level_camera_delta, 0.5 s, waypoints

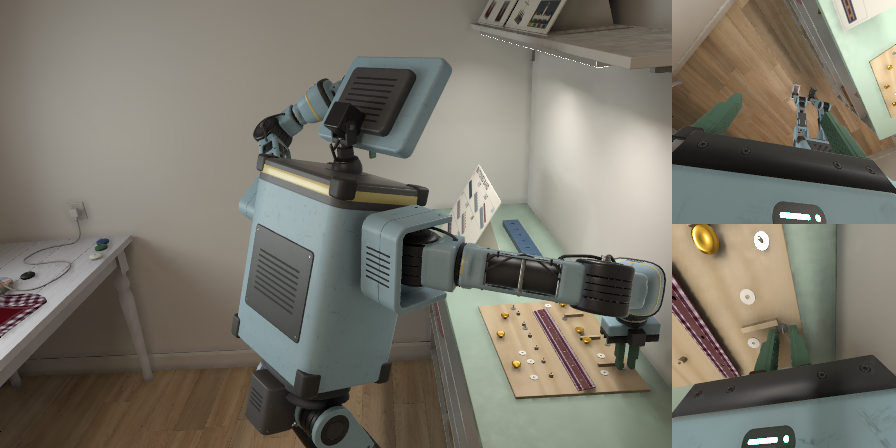R 604 843 1045, 0 100 0, 100 0 -6, 16. L 34 421 1628, 0 100 1, 59 0 -81, 110. Base. Camera 1670, -4 37 93, 100 10 0

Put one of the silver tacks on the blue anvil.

R500502500500500500484 L500500500 B500500500
